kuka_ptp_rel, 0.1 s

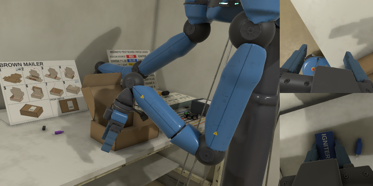R joints 49 47 43 -2 -70 6, 520 -738 19, 20 -28 -94, -82 -58 0, 39. L joints -32 3 124 -13 -110 24, 439 48 81, 34 4 -94, -1 -100 -5, 90. Torso joints 626. Base. Camera 465 886 467, -14 -96 -23, -99 13 9

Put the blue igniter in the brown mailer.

R: PTP_REL {A1 0.02, A2 0.01, A3 0.44, A4 0.02, A5 -0.48, A6 -0.03}
R: GRIP(29.5)
